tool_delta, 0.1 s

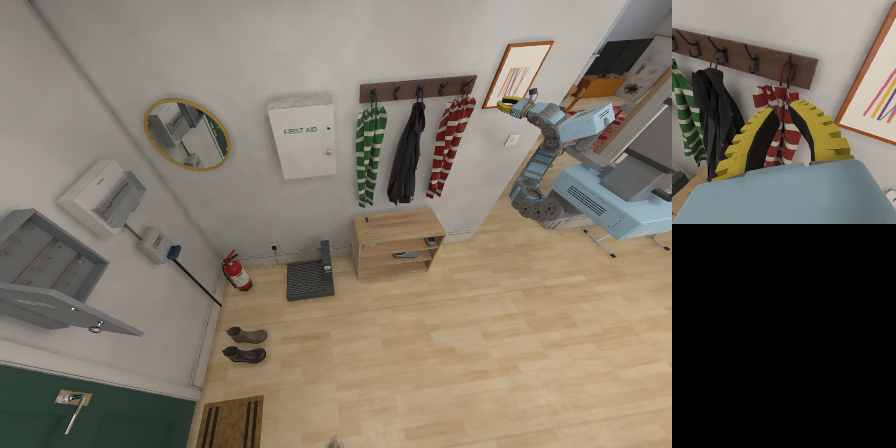R 850 491 1281, -46 4 89, 80 -41 43, 16. Base. Camera 2142, -3 74 67, 100 4 0

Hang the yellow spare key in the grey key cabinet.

R500500500500500500499 B500503500
